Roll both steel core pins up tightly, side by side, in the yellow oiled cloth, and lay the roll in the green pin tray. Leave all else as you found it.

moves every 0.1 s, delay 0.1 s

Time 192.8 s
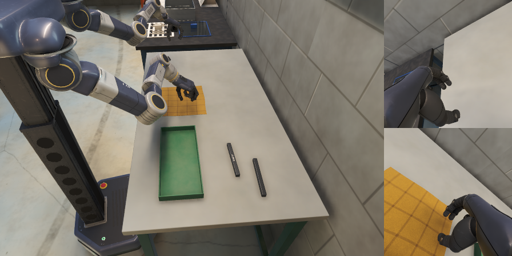C544 R492678485500600500600500505037t515521624i524573626m506573625r490541563l479539559e460630407 L471655617500600500410500456054t515488624i524419625m506419625r490459566l478461560e428615535

R528500455500501500500r500500502e500507462
R529500455e499506464
R529500455r500499501e497504466
R528500455e495503468
R528500455500501500500e495502470
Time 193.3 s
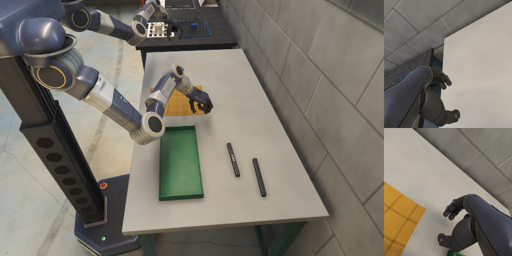C544 R508678461500600500600500504038t515520624i524573626m506574625r490540566l478539560e460634385 L470655617500600500410500456054t515488624i524419625m506419625r490459566l478461560e428615535

R528500455e495501472
R528500455e494499474
R528500455e495498476
R528501454e496497478
R529500454500501500500e497496480
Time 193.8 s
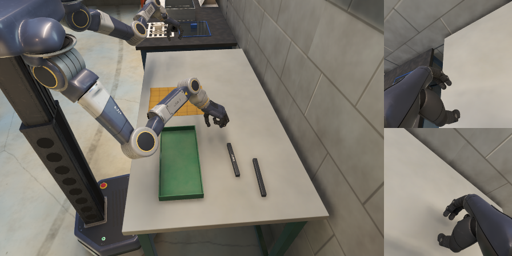C544 R524678437500600500600500503038t515520624i524573626m506574625r490540566l478539560e456635369 L470655617500600500410500456054t515488624i524419625m506419625r490459566l478461560e428615535

R529499455e498494482
R528499455e499493483
R528500455500501499500e501492485
R528500455e503491487
R528500455e504490489
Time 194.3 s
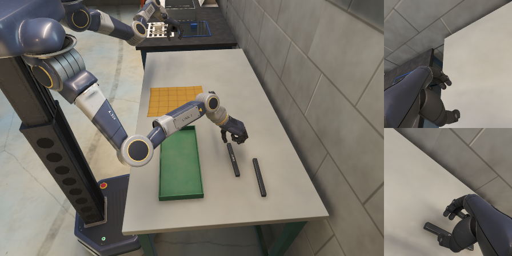C544 R540679413500600500600500502038t515520624i524573626m506574625r490540566l478539560e455632359 L470655617500600500410500456054t515488624i524419625m506419625r490459566l478461560e428615535

R528499455e506488490
R528500455500501500500e509487492
R528500456e510486495
R526501458e511486498
R521503466
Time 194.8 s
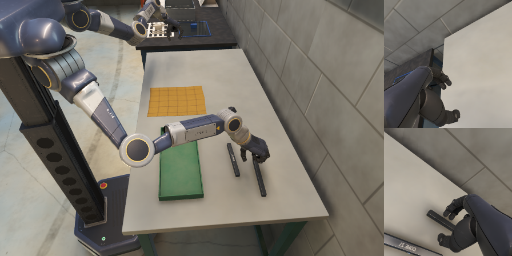C544 R556679388499600500600501501038t515520624i524573626m506574625r490540566l478539560e458625353 L470655617500600500410500456054t515488624i524419625m506419625r490459566l478461560e428615535

R515505475
R507503487
R501500496
R499499499
hold
R499502500
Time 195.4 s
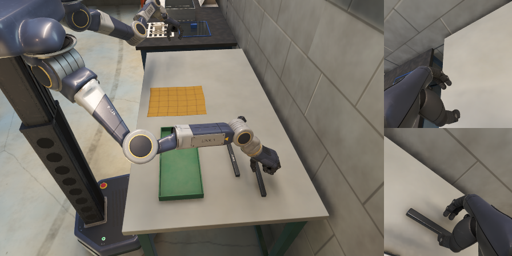C544 R561681379500600500600500501038t515520624i524573626m506574625r490540566l478539560e461622354 L470655617500600500410500456054t515488624i524419625m506419625r490459566l478461560e428615535

R499510501500501500500
R499519501
R499521501
R499518501
R498510500
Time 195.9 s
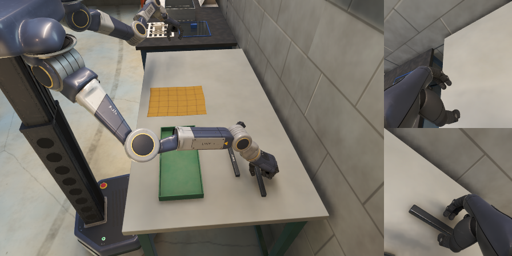C544 R562689380499600500600501500038t515520624i524573626m506574625r490540566l478539560e461623357 L471655617500600500410500456054t515488624i524419625m506419625r490459566l478461560e428615535

hold
hold
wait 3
R499499500
R499499501
hold
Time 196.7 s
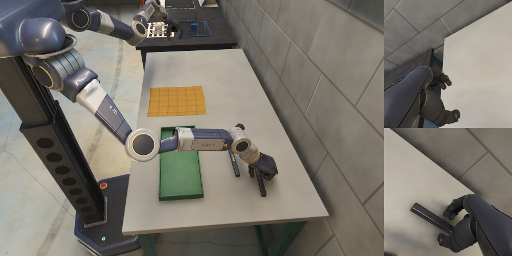C544 R561691380500600500600500500038t515520624i524573626m506574625r490540566l478539560e461624357 L470655617500600500410500456054t515488624i524419625m506419625r490459566l478461560e428615535

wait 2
R499500499t500504500i500494500m500495500
hold
Rt500504500i500494500m500495500
Rt500504500i500494500m500495500
Ri500494500m500495500
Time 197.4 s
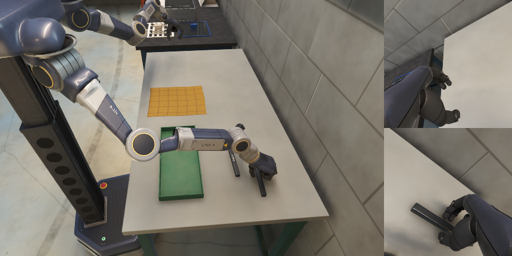C544 R562691380500600500600500500029t515524624i524567626m506569625r490540566l478539560e461624358 L470655617500600500410500456054t515488624i524419625m506419625r490459566l478461560e428615535

Rt500503500i500494500m500495500
Rt500504500i500494500m500495500
Ri500494500m500495500
Rt500504500i500498500m500495500
Rt500504500m500495500
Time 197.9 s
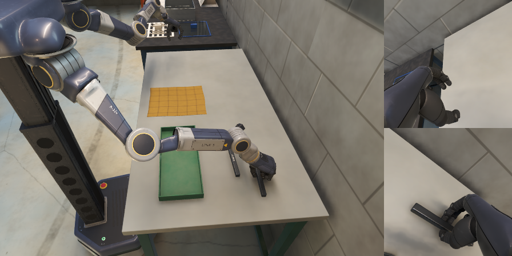C544 R562691380500600500600500500016t515529624i524559626m506561625r490540566l478539560e461624358 L470655617500600500410500456054t515488624i524419625m506419625r490459566l478461560e428615535

R498500500t500501500i500496499m500499500
Rt501510497i499491497m500495497r500500499l501500499
Rt502521493i497486495m499490495r500500497l501500497
Rt503528488i496484493m499487493
Rm499488494r500500497l501500497
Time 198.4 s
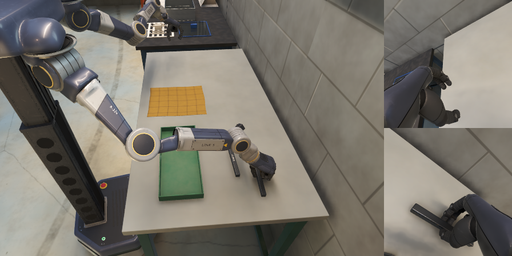C544 R562691380500600500600500500012t515531624i524557626m506558625r490540564l479539558e461624358 L470655617500600500410500456054t515488624i524419625m506419625r490459566l478461560e428615535

Rt503528489i497484494m499488494r500500497l501501497
hold
R499498499r500500497l500500498
R499497499r500501497l500500498
R499495499
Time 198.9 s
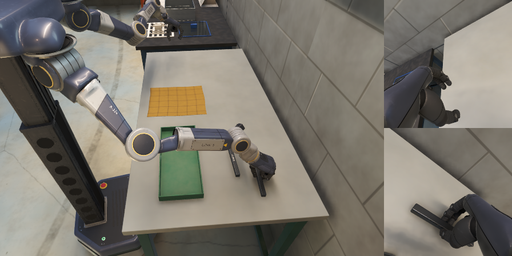C544 R561691380500600500600500500011t515531624i524557626m505558625r490540560l479539554e461624358 L470655617500600500410500456054t515488624i524419625m506419625r490459566l478461560e427615535

R499492499
R499489500r499501498l500501499
R499488500
R499491499
Rr500501499l500501499
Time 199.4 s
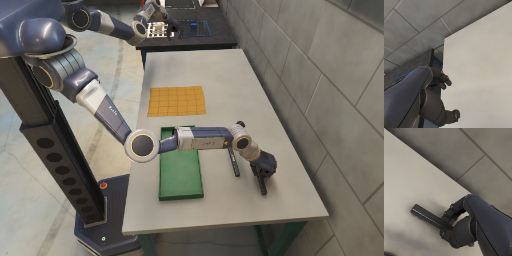C544 R561687380500600500600500500011t515531624i524557626m505558625r490541557l479541552e461624357 L471655617500600500410500456054t515488624i524419625m506419625r490459566l478461560e428615535

hold
hold
R495491506
R489485514e497500495
R482484524e495503495
R476485533e494507499
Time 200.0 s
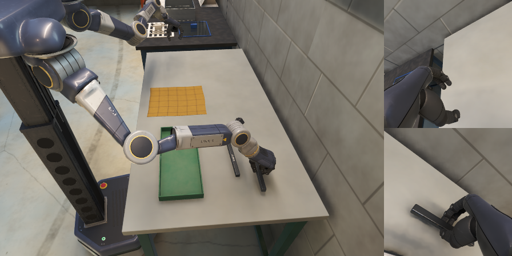C544 R560684383500600500600500500011t515531624i524557626m505558625r490542556l478541551e460624355 L471655617500600500410500456054t515488624i524419625m506419625r490459566l478461560e428615535

R472490541e493510504
R470495545e494511508
R468499546500499500500e496511511
R468499546e497510513
R469498546e500508515
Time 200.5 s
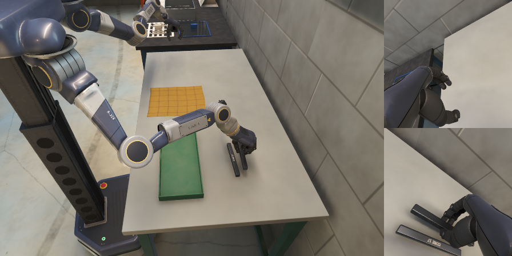C544 R545680405500600500600500500011t515531624i524557626m505558625r490542556l478541551e455630357 L471655617500600500410500456054t515488624i524419625m506419625r490459566l478461560e428615535

R469498546500499500500e502507517
R468499546e503506519
R468498546500499501500e504505521
R469498545e506504523
R469498545500499500500e507502524
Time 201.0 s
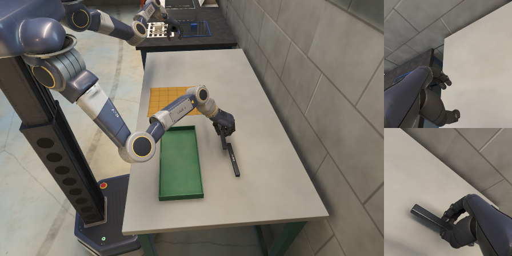C544 R528680431500600500600500502011t515531624i524557626m505558625r490542556l478541551e455634366 L470655617500600500410500456054t515488624i524419625m506419625r490459566l478461560e428615535

R468499545e507501526
R469498545e508499529
R469498545500499500500e508498531
R469498545e508496533
R469498545i497483493r500501500e507495536
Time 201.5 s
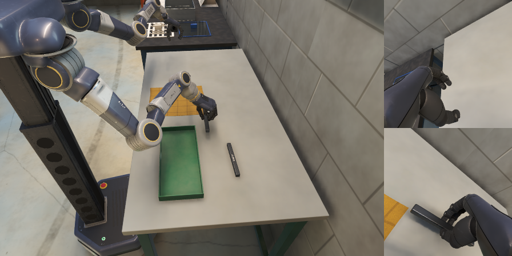C544 R512680456500600500600500503011t515531624i524557626m505558625r490542556l478541551e458635380 L470655617500600500410500456054t515488624i524419625m506419625r490459566l478461560e428615535

R469498545501499500500e505494538
R469498545e503493540
R469498545500499500500e501491542
R469498545e498489544
R469497544500499500500e494488544
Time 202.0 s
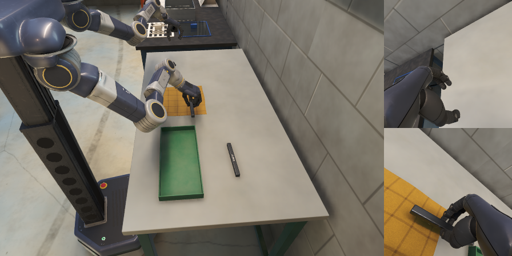C544 R495680482500600500600500504011t515531624i524557626m505558625r490543556l478541551e460632401 L470655617500600500410500456054t515488624i524419625m506419625r490459566l478461560e428615535

R469497544e491487545
R470501542501499500500e487486544
R477510533
R485519521
R493521508
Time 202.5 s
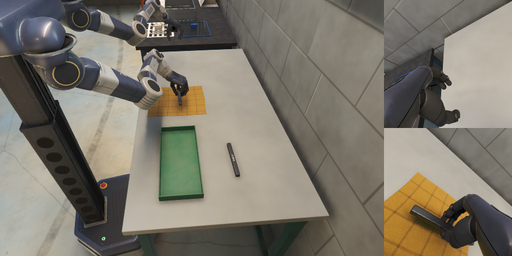C544 R480683505500600500600500506011t515531624i524557626m505558625r490543556l478541551e454625424 L470655618500600500410500456054t515488624i524419625m506419625r490459566l478461560e428615535

R498517501
R500509498
hold
R499499498
hold
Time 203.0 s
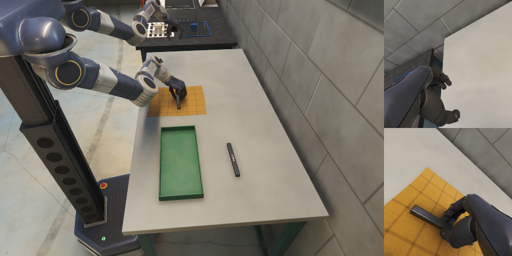C544 R478690508500600500600500506011t515531624i524557626m505558625r490543556l478541551e451626427 L471655617500600500410500456054t515488624i524419625m506419625r490459566l478461560e428615535

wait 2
Rt502515496i498491497m500494498
Rt499500500i500499500m500499500
Rt500499500i500502500m500501500
Rt500498500i500503500m500503500
Rt500498499i500504499m500504499
Rt501494500i500511500m500508500r500499502l500499501
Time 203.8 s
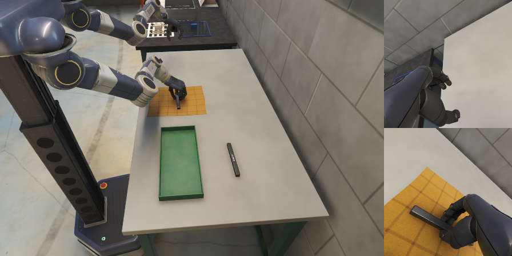C544 R478690507500600500600500506016t514528624i525558626m505559625r490543556l478541551e451626427 L470655617500600500410500456054t515488624i524419625m506419625r490459566l478461560e428615535

Rt501490500i499514500m500512500r500498504l500499504
Rt501494501m501510501r500499503l500499503
R499500499t500497500m501506500r500499506l501499505
Rr500499505l501499504
Rr500499505l501499504
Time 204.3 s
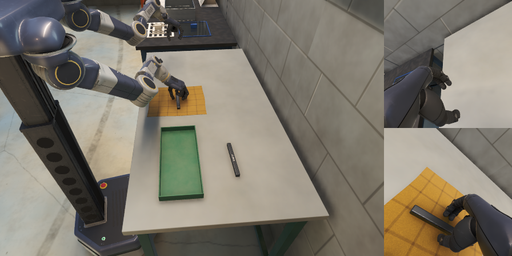C544 R478691507500600500600500506038t515520625i524573626m506572625r490541561l478540555e451626427 L470655617500600500410500456054t515488624i524419625m506419625r490459566l478461560e428615535

Rr500500502
Rr500500502
Rl500500501
R499492498
R499480498
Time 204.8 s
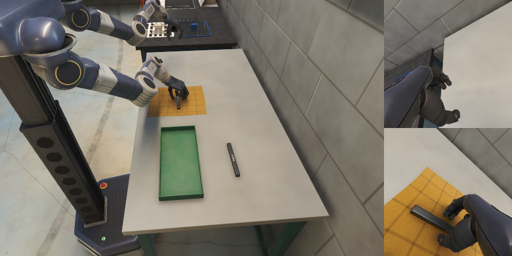C544 R478690508500600500600500506038t515520624i524574626m506573625r490540566l479539559e451626427 L470655617500600500410500456054t515488624i524419625m506419625r490459566l478461560e428615535

R503471493
R510470482
R517478469e519503471
R523490458
R526499452
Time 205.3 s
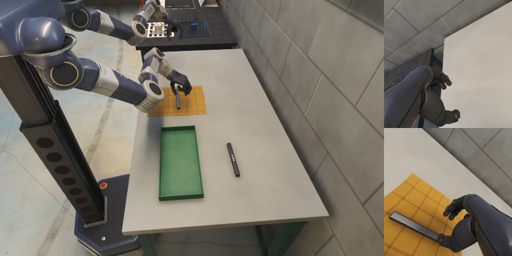C544 R484678498500600500600499506038t515520624i524574626m506573625r490540566l479539560e457627419 L470655617500600500410500456054t515488624i524419625m506419625r490459566l478461560e428615535

R527501451500499500500
R526501452e504510456
R526500452e502507458
R527500452e498507459
R527501451e495507461
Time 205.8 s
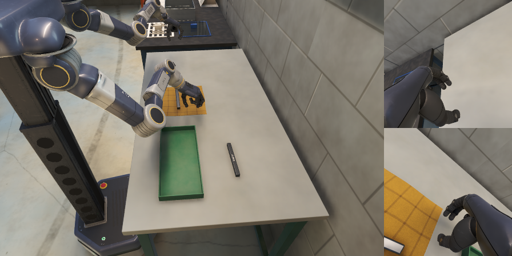C544 R499678472500600501600500507038t515520624i524574626m506573625r490540566l479539560e460633394 L470655617500600500410500456054t515488624i524419625m506419625r490459566l478461560e428615535

R527501451499499500500e493505463
R527501451e492503465
R527500452e491502467
R526501452e490501470
R527501452500500500500e491499472
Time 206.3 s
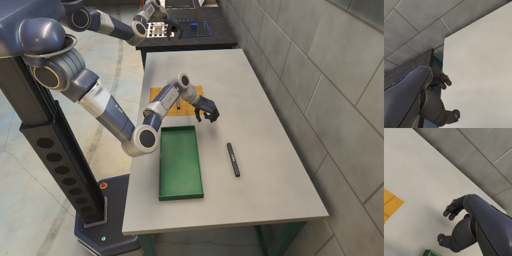C544 R514679446500600500600500508038t515520624i524574626m506573625r490540566l479539560e455636373 L470655617500600500410500456054t515488624i524419625m506419625r490459566l478461560e428615535

R527500451e492497474
R527500451e493496476
R527501451500499500500e494494478
R527501452e496493480
R526500452e498491482
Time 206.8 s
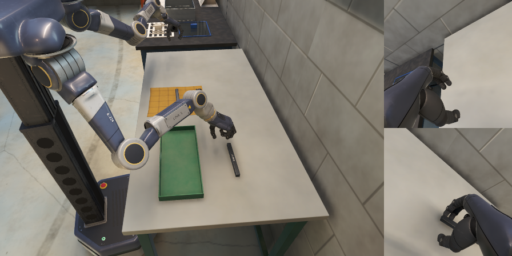C544 R529680420500600500600500509038t515520624i524574626m506573625r490540566l479539560e451635359 L470655617500600500410500456054t515488624i524419625m506419625r490459566l478461560e428615535

R523501457e500492486
R519502466e501493490
R512503479
R504501490
hold
